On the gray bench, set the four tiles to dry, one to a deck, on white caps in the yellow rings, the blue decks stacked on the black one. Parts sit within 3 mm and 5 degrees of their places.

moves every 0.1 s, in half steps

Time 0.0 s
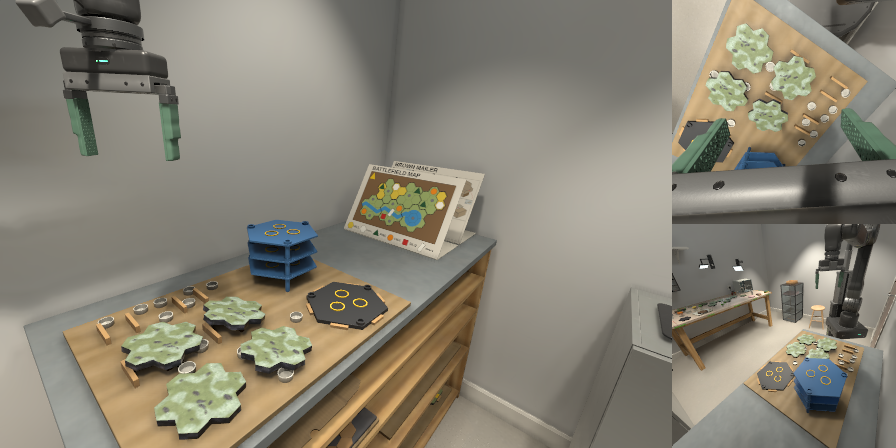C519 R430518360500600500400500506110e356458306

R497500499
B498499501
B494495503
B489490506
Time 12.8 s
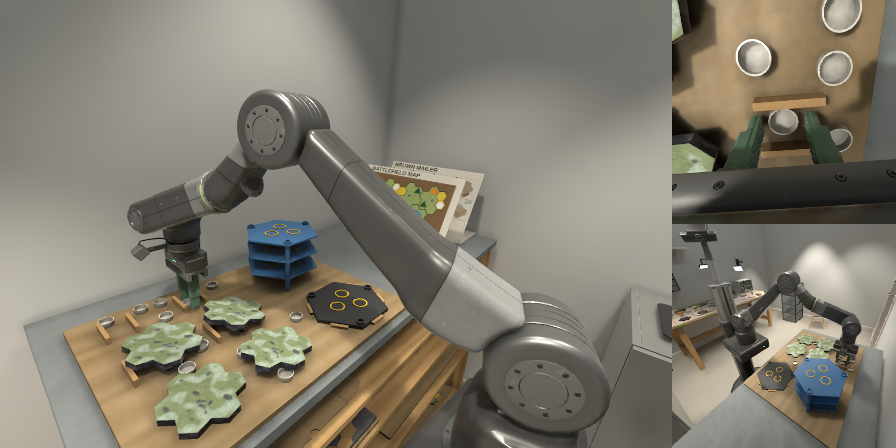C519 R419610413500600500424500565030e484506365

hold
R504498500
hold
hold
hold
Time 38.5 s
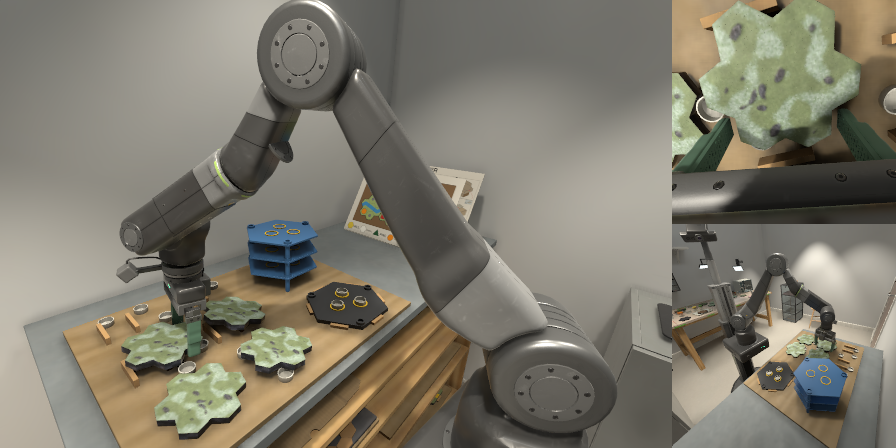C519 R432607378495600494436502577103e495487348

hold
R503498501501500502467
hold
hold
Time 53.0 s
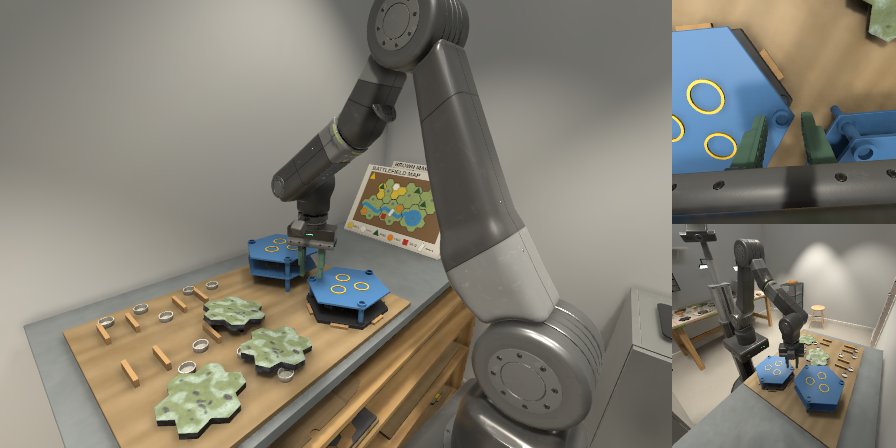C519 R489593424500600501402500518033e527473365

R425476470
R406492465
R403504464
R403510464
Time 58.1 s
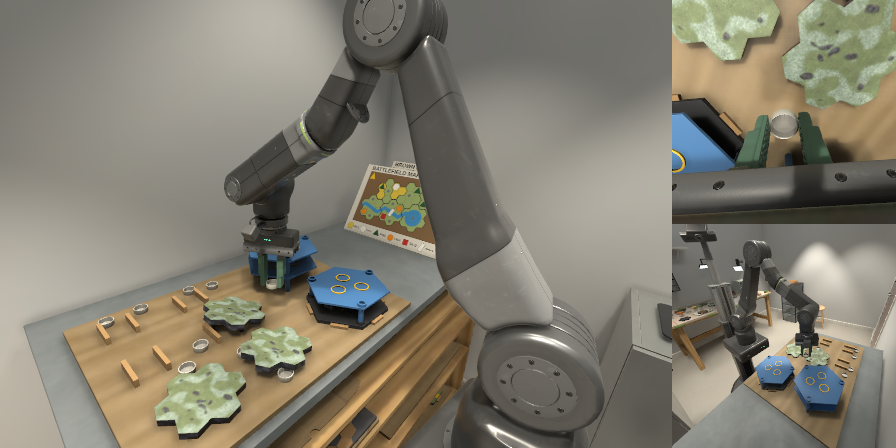C519 R472592409500600499402500518028e518474358

R605490520
R603490521
R603492521
R605492520
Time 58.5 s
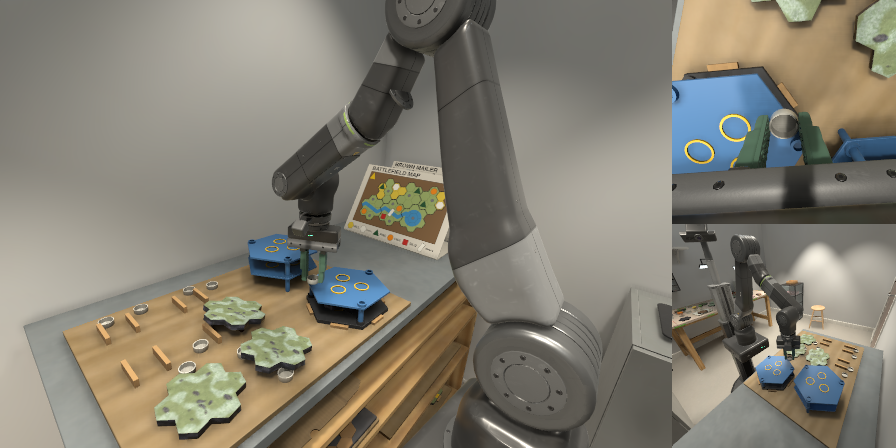C519 R495591413499600499402500518028e531469358

R605490520
R603492519
R598500518
R587510517
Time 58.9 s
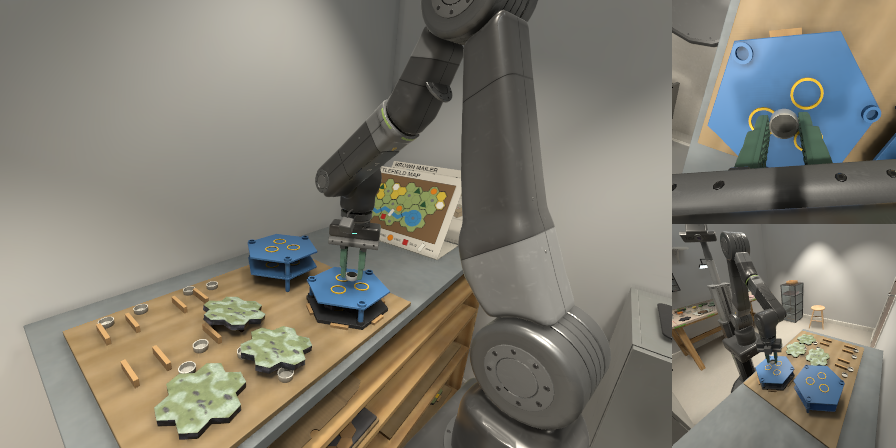C519 R514590417499600499402500518028e541465358

R551520509
R518526501
R502518499
hold
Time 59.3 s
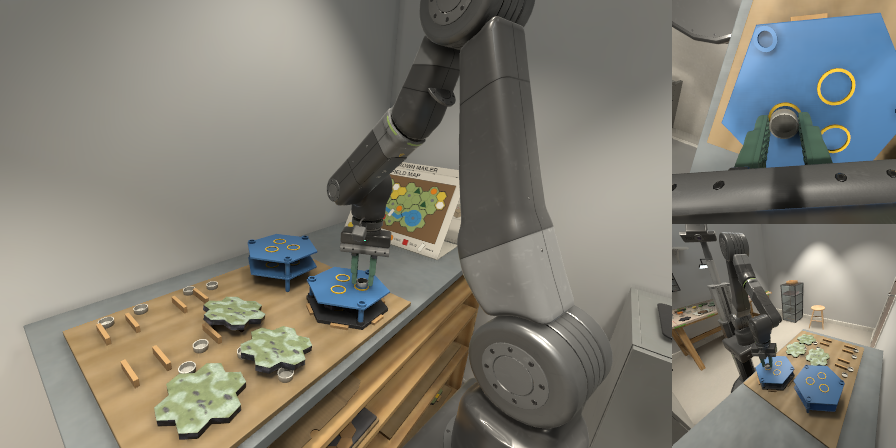C519 R521594418500600499402500518028e542466361

hold
hold
hold
R499500498
hold
R499500498
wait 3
R500502500
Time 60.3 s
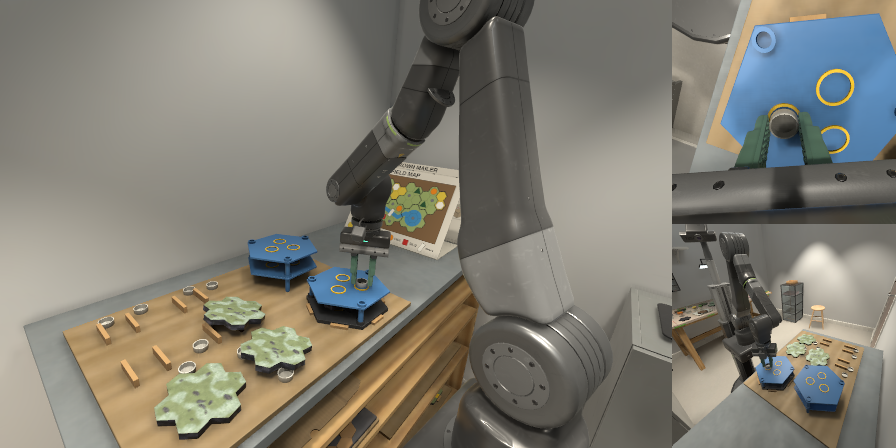C519 R520595418500600499402500518028e542466361

R500506500
R501508497500500500512
R501506497
hold
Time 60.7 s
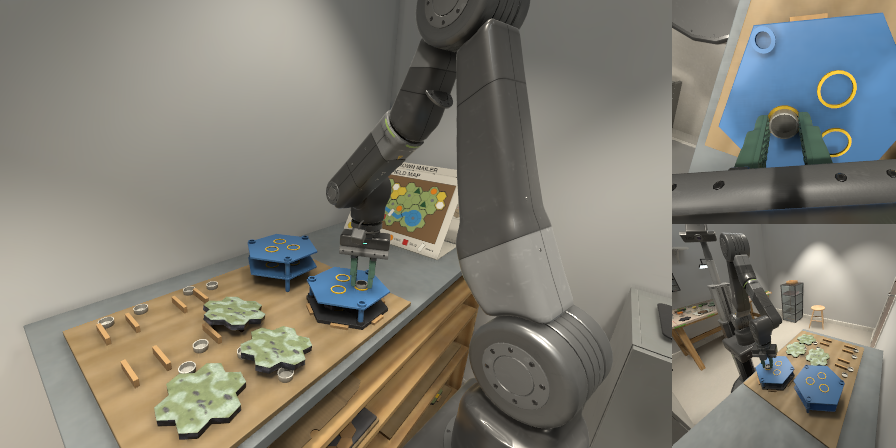C519 R520596418500600499402500518028e541467362

hold
hold
hold
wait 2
R497478499
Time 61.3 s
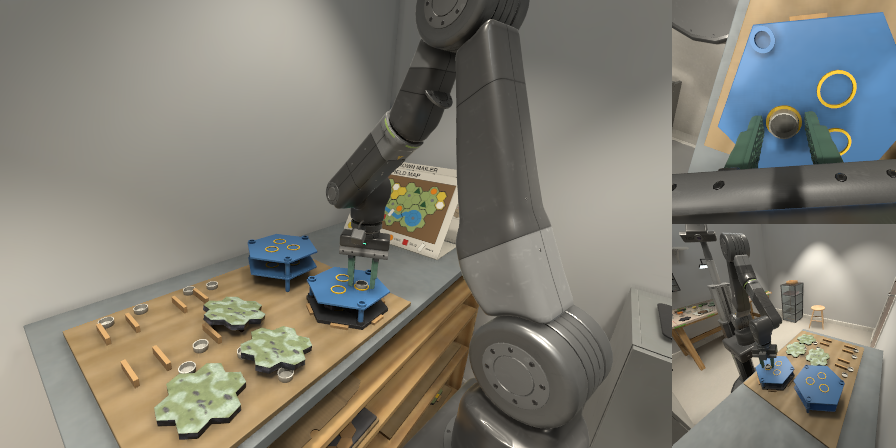C519 R520596418500600499402500518040e541467363

R488460496
R451460492
R413472488
R392490484
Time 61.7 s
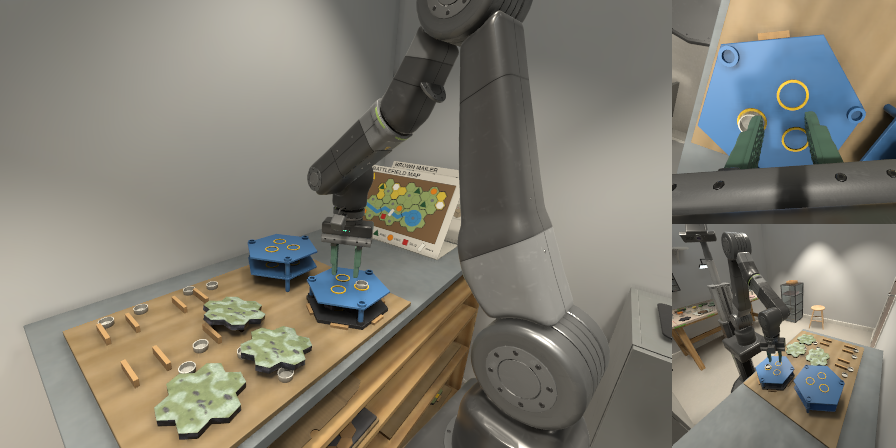C519 R510589417500600499402500518040e540466358

R389504482
R390510484
R390510484
R390508484
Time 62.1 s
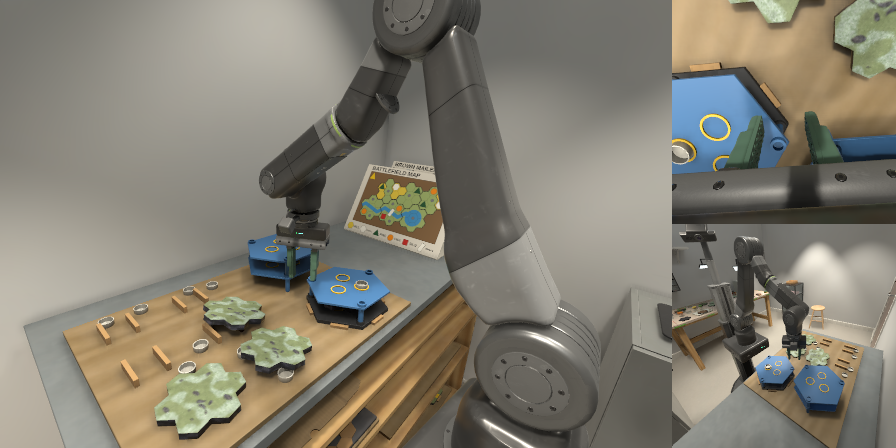C519 R482591414501600499402501518040e527470359

R390508484
R390510484
R390510484
R392508484
